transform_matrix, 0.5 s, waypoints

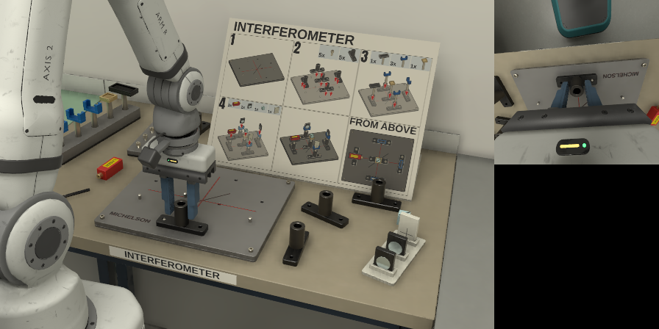R 373 -96 53, 1 0 -100, 8 100 0, 31. Base. Camera -489 -426 670, 84 21 -50, 25 -97 1
matrix: -0.997 0.076 0.006 0.373 0.076 0.997 0.001 -0.096 -0.005 0.002 -1.000 0.053; gripper: 0.031
base: 0.000 0.000 0.000

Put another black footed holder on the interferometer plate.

matrix: -0.997 0.076 0.005 0.373 0.076 0.997 -0.001 -0.097 -0.005 -0.001 -1.000 0.073; gripper: 0.033
